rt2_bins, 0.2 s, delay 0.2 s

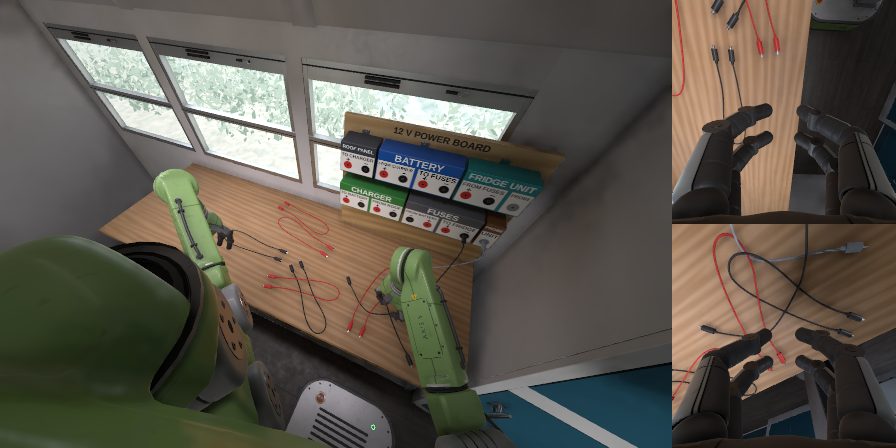R 409 -16 143, 8 -1 -100, -51 -86 -4, 25, tips 18 -21 147, 18 21 147, -18 21 147, -18 -21 147. L 325 526 222, 0 0 -100, -100 -2 0, 26, tips 18 21 147, 18 -21 147, -18 -21 147, -18 21 147. Base. Camera 103 33 820, 59 26 -76, 40 -92 0

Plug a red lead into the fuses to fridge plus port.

0 114 143 107 125 127 160 203 128 128 128 128 128 128 128 128 128 128 128 128 128 128 128 128 128 128 203 128 128 128 128 128 128 128 128 128 128 128 128 128 128 128
